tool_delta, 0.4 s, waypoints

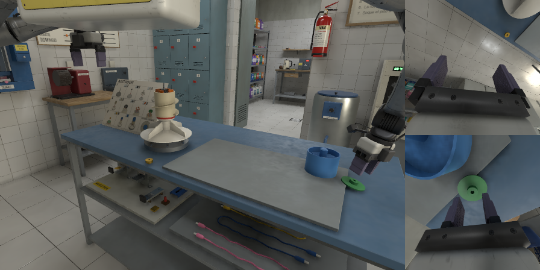R 509 335 653, -18 98 12, 92 12 37, 39. L -418 28 887, 0 100 0, 96 0 -29, 94. Base. Camera 404, 0 33 95, 100 -1 0

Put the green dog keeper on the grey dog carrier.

R501500544500501500500 L500500500 B500500500
